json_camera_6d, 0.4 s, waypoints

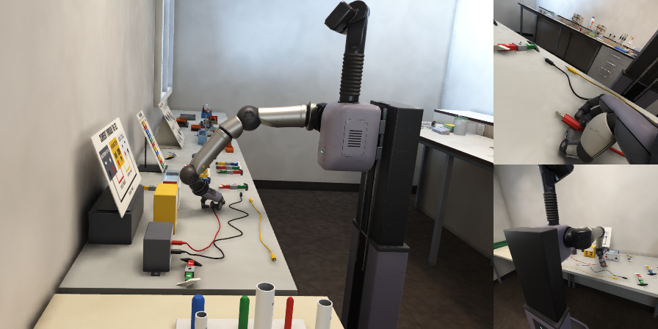R -133 169 1749, -13 78 61, 98 2 19, 12, tips 14 22 90, 14 57 91, 5 37 62, -8 34 55. Base. Camera 568, 6 -97 -23
{"arm": {"position": [-0.133, 0.169, 1.749], "rotation": [-0.136, -0.627, 0.767, 0.982, 0.019, 0.190], "gripper": 0.012, "thumb": [0.014, 0.022, 0.090], "index": [0.014, 0.057, 0.091], "middle": [0.005, 0.037, 0.062], "ring": [-0.008, 0.034, 0.055]}, "base": [0.000, 0.000, 0.000]}

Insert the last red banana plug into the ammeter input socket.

{"arm": {"position": [-0.133, 0.170, 1.749], "rotation": [-0.136, -0.626, 0.767, 0.981, 0.020, 0.190], "gripper": 0.005, "thumb": [0.014, 0.027, 0.090], "index": [0.014, 0.052, 0.091], "middle": [0.005, 0.037, 0.062], "ring": [-0.008, 0.034, 0.055]}, "base": [0.000, 0.000, 0.000]}
